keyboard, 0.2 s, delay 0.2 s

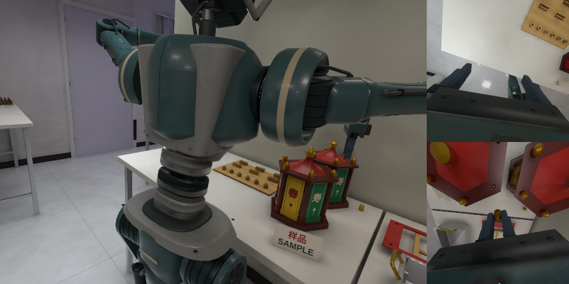R 489 209 738, 1 100 0, 41 -1 91, 17. L -134 82 1049, 1 100 0, 81 -1 -58, 110. Base. Camera 463, 2 27 96, 100 -9 0

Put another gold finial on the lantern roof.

R> a9 f14 w4 x17
